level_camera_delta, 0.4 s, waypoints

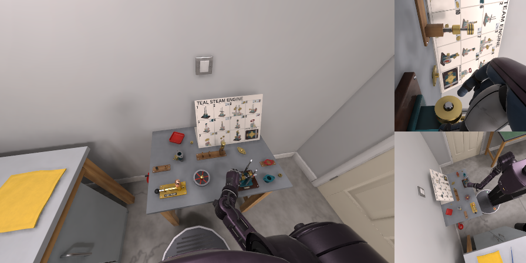R 202 639 266, 71 61 36, -16 -36 92, 26, tips 13 12 105, 12 66 105, 6 37 60, -8 34 53, -18 33 48. Base. Camera 710, 0 75 66, 100 0 0

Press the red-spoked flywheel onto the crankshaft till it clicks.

R472466495500500500501i500500500m500500501r500500501l500501501 B500500500
